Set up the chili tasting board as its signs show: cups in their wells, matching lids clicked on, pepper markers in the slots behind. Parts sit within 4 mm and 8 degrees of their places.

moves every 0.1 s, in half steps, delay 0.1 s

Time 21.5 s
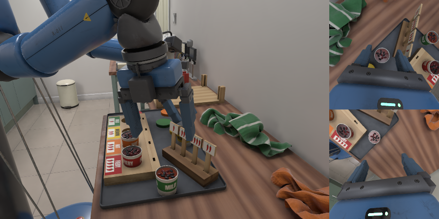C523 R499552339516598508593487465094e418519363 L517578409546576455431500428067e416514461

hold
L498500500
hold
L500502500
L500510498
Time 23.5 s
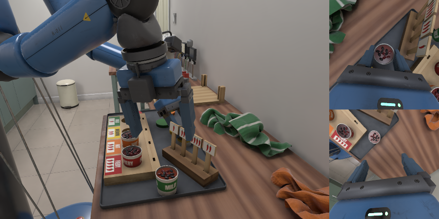C523 R498552339516598508593487465094e418519363 L517590409547576455431500428053e420512460

hold
hold
hold
L494482501
L484464504
L455460511
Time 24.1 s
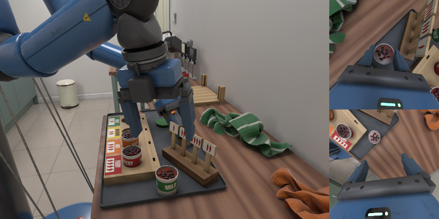C523 R498552339516598508593487465094e418519363 L516589409546576455431500428052e419513460

L426464518
L406472523
L398480524
L394488524
L396494524
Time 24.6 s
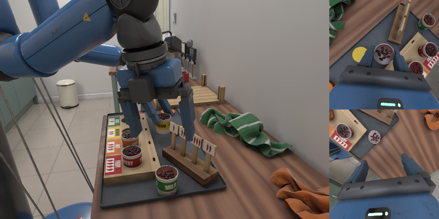C523 R498552339516598508593487465094e418519363 L499580413547577455431500428052e396520468

L400500523
L410504520
L435510515
L463516508
L484512504
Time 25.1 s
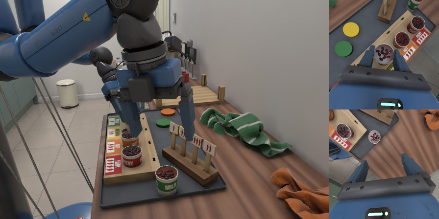C523 R498552339516598508593487465094e418519363 L473579419547577456431500428052e373519478

hold
hold
hold
L500504500
L500510500
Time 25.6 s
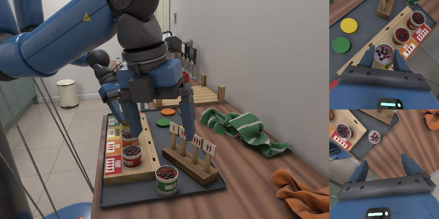C523 R499552339516598508593487465094e418519363 L470581420546576455431500428052e371519479

L500516500
L500520500
L500520500
L498520500
hold
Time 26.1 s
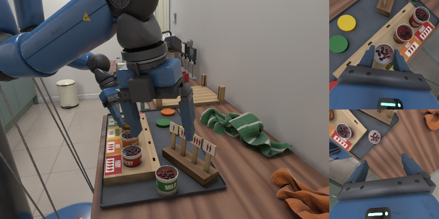C523 R498552339516598508593487465094e418519363 L470586420546576455431500428052e372519478

L500502500
hold
hold
R500504504502502500474 L498500500500500500515
R501510506506506499500 L498496500
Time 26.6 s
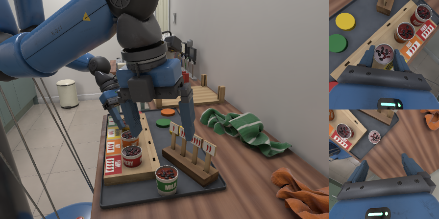C523 R498552339516598508593487465094e418519363 L470588420547576455431500428052e373519478

R499516510508510499500 L500482500
R500518514510512499500 L502462502
R502522516512512497500 L508442519500496500500
R502524516514514496500 L517430540500490500500
R502526518516516496500 L528446569502484502500
